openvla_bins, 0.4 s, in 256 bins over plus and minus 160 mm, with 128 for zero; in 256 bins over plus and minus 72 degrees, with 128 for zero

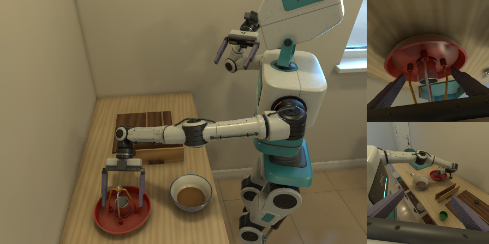R 205 -255 1214, -45 85 -29, -82 -26 50, 128. L -228 304 1050, -1 99 -16, 100 1 -3, 125. Base. Camera 930, 0 -79 -61

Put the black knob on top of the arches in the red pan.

128 128 128 128 128 128 255 128 99 129 128 128 128 249 128 128 128
